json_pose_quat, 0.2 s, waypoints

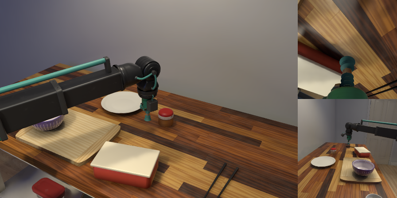R 268 -747 115, 0 0 -100, 31 -95 0, 40. Camera -568 -551 676, 85 -20 -49, -24 -97 -1
{"arm": {"position": [0.268, -0.747, 0.115], "rotation": [0.002, -0.988, -0.155, 0.001], "gripper": 0.040}}

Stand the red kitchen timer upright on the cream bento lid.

{"arm": {"position": [0.309, -0.781, 0.115], "rotation": [0.002, -0.988, -0.155, 0.000]}}
